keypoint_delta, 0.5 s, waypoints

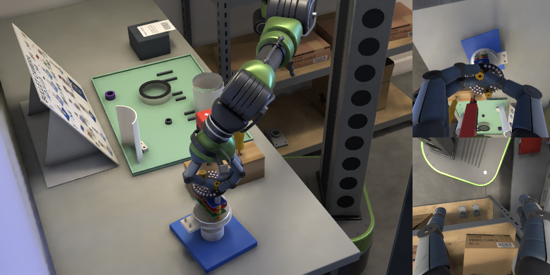R 210 1246 1881, -6 99 -15, -91 -12 -39, 126, tips 0 -75 146, 12 74 147, -12 74 147. L -16 858 885, 3 100 2, -98 4 -18, 6, tips 0 13 129, 12 -10 131, -12 -11 130. Base. Camera 1902, -3 63 77, 100 4 0

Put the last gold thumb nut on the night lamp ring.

R500500501500501499500501500i500500500m500500500 L500508500496500499504500501t500501500i500500500m500499500 B500500500
